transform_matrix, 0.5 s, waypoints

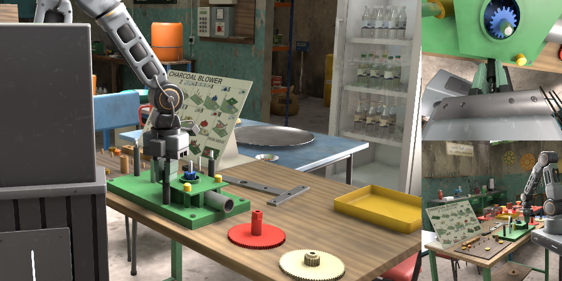R 88 -275 96, -1 0 -100, -64 -77 1, 16. Base. Camera -1087 -109 474, 95 -22 -24, -22 -97 1
matrix: 0.768 -0.640 -0.008 0.088 -0.640 -0.768 -0.003 -0.275 -0.004 0.007 -1.000 0.096; gripper: 0.016
base: 0.000 0.000 0.000

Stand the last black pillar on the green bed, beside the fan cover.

matrix: 0.764 -0.645 -0.011 0.088 -0.645 -0.764 0.006 -0.275 -0.013 0.003 -1.000 0.096; gripper: 0.031
base: 0.000 0.000 -0.001
